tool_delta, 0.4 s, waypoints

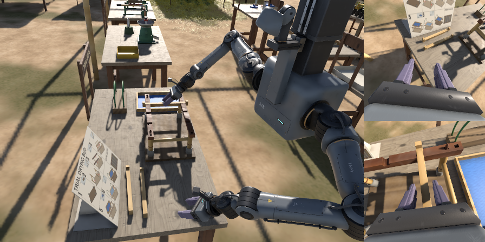R -55 883 1452, -68 73 -10, -16 -1 99, 42. L 68 837 609, -63 67 39, 48 -6 87, 52. Base. Camera 1079, 4 58 82, 100 -6 0

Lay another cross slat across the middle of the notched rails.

R537479464506501499492 L500500500
